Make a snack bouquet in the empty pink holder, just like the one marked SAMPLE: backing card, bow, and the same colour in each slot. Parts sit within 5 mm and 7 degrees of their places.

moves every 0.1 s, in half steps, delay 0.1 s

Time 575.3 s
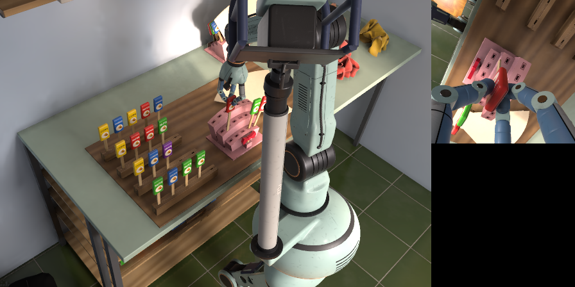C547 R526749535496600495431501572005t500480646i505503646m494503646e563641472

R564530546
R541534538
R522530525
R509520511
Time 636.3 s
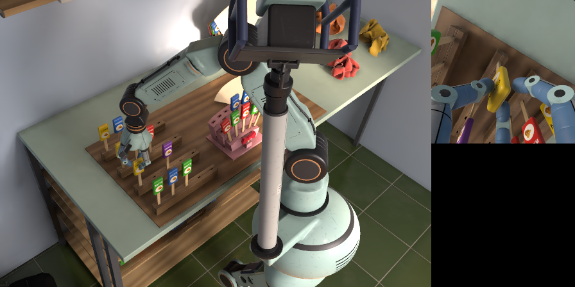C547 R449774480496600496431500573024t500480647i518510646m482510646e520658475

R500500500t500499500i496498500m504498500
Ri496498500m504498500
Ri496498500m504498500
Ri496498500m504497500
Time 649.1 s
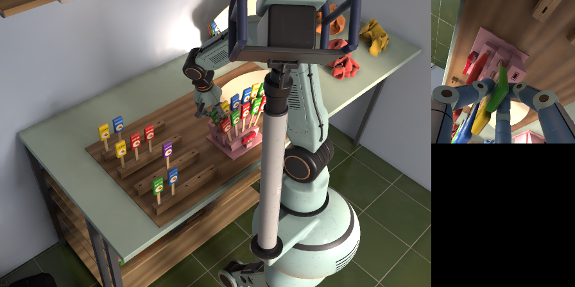C547 R509763529525595519432504573007t500480647i506504646m494504646e548645480

Rt500490500i513507500m487507500
R500500500t500489499i515508500m485508500
Rt500495499i511506500m489506500
Rt500503499m494503500
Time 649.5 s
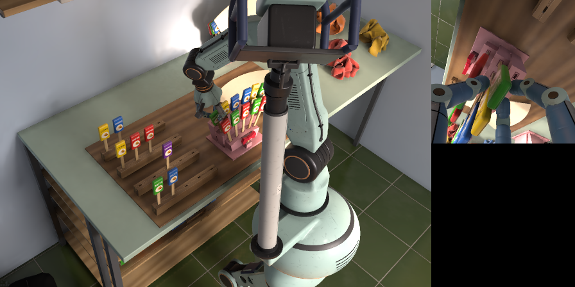C547 R509763529525595519432504573028t500471647i516509646m484509646e547645480

R500498500t500506500
hold
R497492497
R493482494
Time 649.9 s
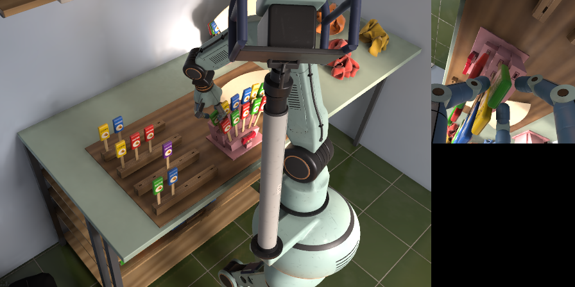C547 R509762529525595519432504573034t500475646i521512646m478512646e548645480

R487470486
R481462471
R469470450497500503500
R459488428493500510500
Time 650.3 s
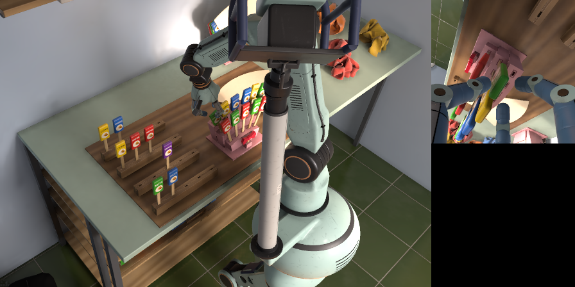C547 R506756524525595519432503573034t500475646i521512646m478512646e551644476

R454504416490500513500
R454510411487498515500
R453512409485498515500
R453514409486500517500
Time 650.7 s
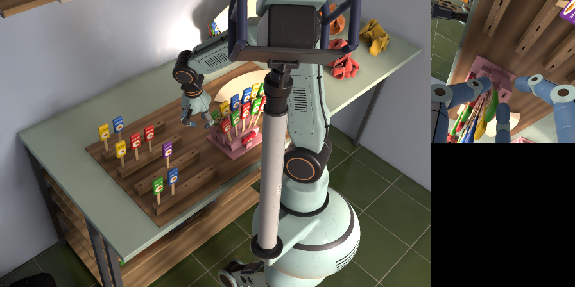C547 R496756506516598513431502572034t500475646i521512646m478512646e551643473

R454516411484500518500
R454516411484500518500
R454518411486498517500
R454522411485498515500
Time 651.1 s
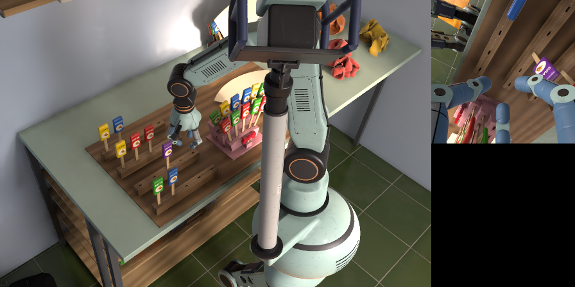C547 R485759487504600503431500572034t500475646i521512646m478512646e550643471

R460532421488500512500
R470548443493500508500
R481554467
R492550486
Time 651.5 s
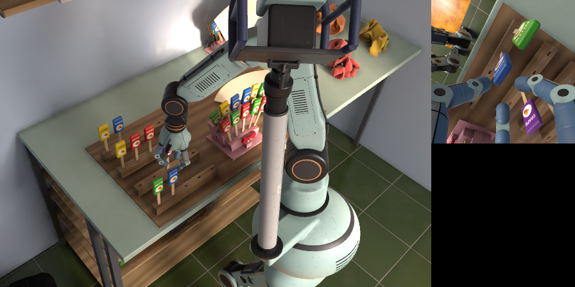C547 R478768472497600497430500572034t500475646i521512646m478512646e542645471

R498534496
R502518499
hold
R500500500
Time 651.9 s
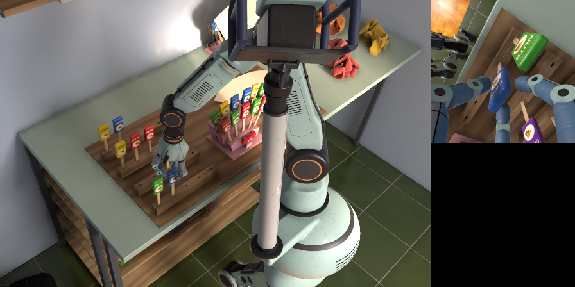C547 R477774471497600497430500572034t500475646i521512646m478512646e539647471

hold
R499498503t500504500i496498500m504498500
R497498503500502500500
R495500504t500504500
R497502503500502500500t500504500i496498500m504498500
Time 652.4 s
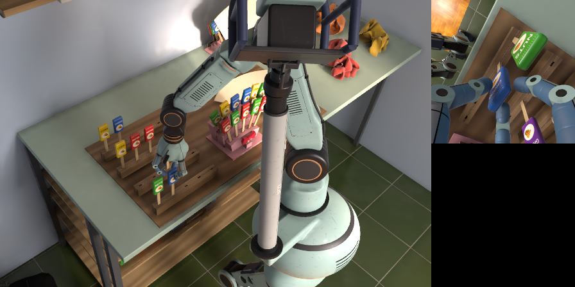C547 R477773471496600496431500572027t500478646i518511646m481511646e538647471

Rt500504500i496498500m504498500
Rt500502500i496498500m504498500
R500498500t500499500i496498500m504498500
Ri496498500m504498500
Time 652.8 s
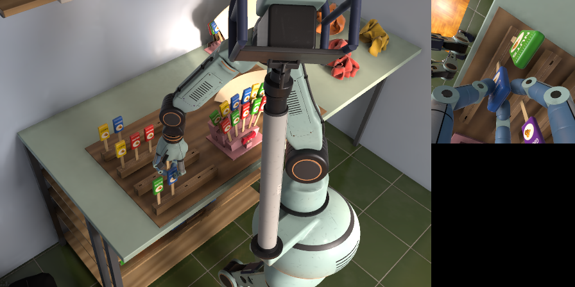C547 R477773471496600496431500573020t500481647i515509646m485509646e538647471

Ri496498500m504498500
Ri496497500m504497500
Ri496497500m504497500
R500490500i496497500m504497500
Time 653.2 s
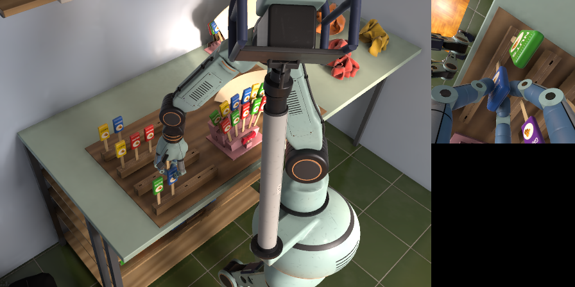C547 R477773472496600496431500573014t500479647i510506647m489506647e538647471

R500472500i495497500m505497500
R501452506i495497500m505497500
R499436522t500505498i496497497m504498497
R500434548498500501500t500511495i489494492m511494492
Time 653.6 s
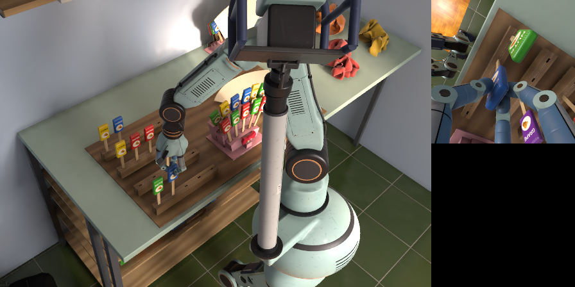C547 R477766473496600497431500573009t500478647i507504648m493504648e545644471

R505444575t500516493i483490487m517490487
R514454590497500503500t500516493i482490487m517490487
R523462595495500504500
R534464596495500504500m517490488
